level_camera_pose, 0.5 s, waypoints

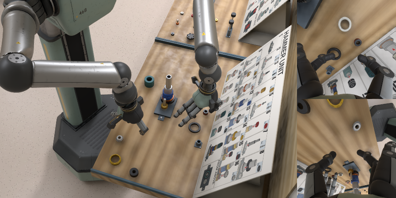R -54 1060 724, 10 99 13, -71 -2 70, 54, tips 0 -37 145, 23 98 133, 0 35 147, -23 103 129. L 205 1101 805, 1 100 0, 94 -1 35, 55, tips 0 37 134, 23 -103 129, 0 -35 135, -23 -103 129. Camera 1945, 0 78 62, 100 0 0
R486765431510599513429498570054t500500500i500500500m500500500r500500500 L551775451501600500594499535055t500500500i500500500m500500500r500500500

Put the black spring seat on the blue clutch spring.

R471775410501600502437499578055i500504496 L544780443500600499589500546055i500501501r500500501
